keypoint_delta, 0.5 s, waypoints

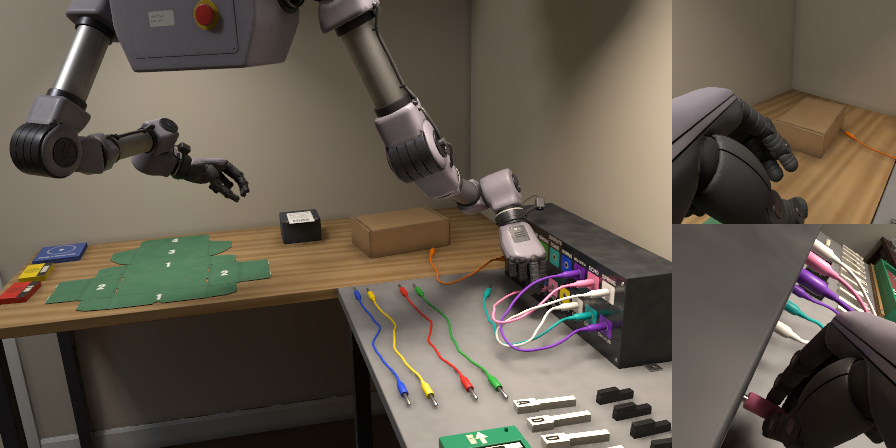R 389 526 1191, 10 100 1, 11 0 -99, 6, tips 15 33 125, 21 55 126, 5 53 124, -12 43 55, -28 41 51. L -256 344 1429, 65 75 -14, -42 21 -88, 22, tips 15 -28 124, 22 -65 125, 5 -66 125, -11 -40 66, -27 -38 59. Base. Camera 596, -2 29 96, 100 6 0

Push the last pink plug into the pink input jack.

R508498501502499494501499505t508543476i498474486m500482489r500499501l500500500 L501500500498501497502499505t500500501i500500500m500499499r500500500l500500500 B500500500
